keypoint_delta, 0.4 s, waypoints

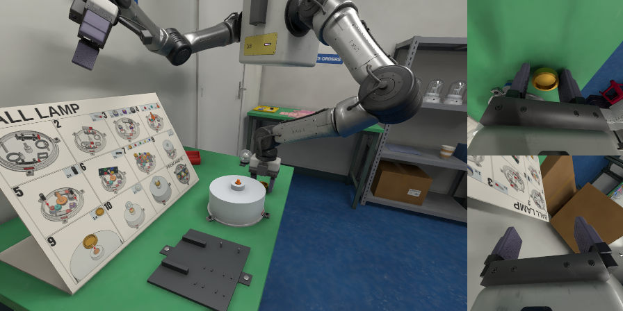R -307 -23 507, -2 76 -65, 63 -50 -60, 94. L 124 362 673, 0 100 0, 94 0 -34, 52. Base. Camera 380, 2 36 93, 100 -7 0

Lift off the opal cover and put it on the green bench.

L496451496501501500501501500 B500500500
